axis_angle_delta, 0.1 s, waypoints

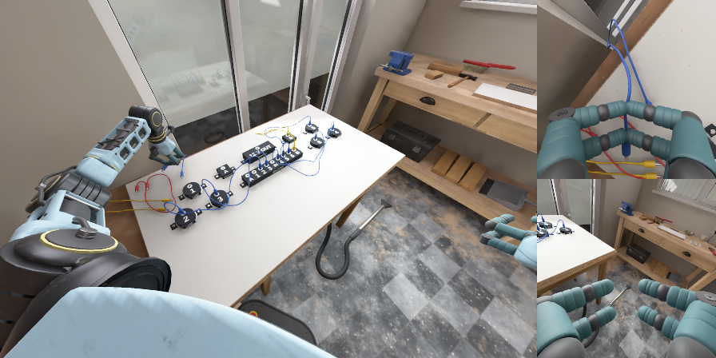R 491 -395 233, 93 0 -36, 11 -96 27, 25, tips 19 -21 109, 19 21 109, -19 21 109, -19 -21 109. L 453 601 71, 4 12 -99, 20 -97 -11, 0, tips 19 5 108, 19 -6 108, -19 -7 107, -19 6 107. Base. Head 22 50. Camera 121 27 591, 60 25 -76, 38 -92 0

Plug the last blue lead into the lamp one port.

right position: -0.1 0.0 0.0; rotation: 0.35 -0.93 -0.10 0.4; thumb: 0.0 0.0 0.0; index: 0.0 0.0 0.0; middle: 0.0 0.0 0.0; ring: 0.0 0.0 0.0
left position: -0.1 -1.0 1.3; rotation: 0.29 0.07 -0.96 24.1; thumb: 0.0 -1.1 -0.9; index: 0.0 1.7 -1.5; middle: 0.0 1.3 -1.2; ring: 0.0 -1.3 -1.2
base: 0.0 0.0 0.0
head: -0.7 0.1
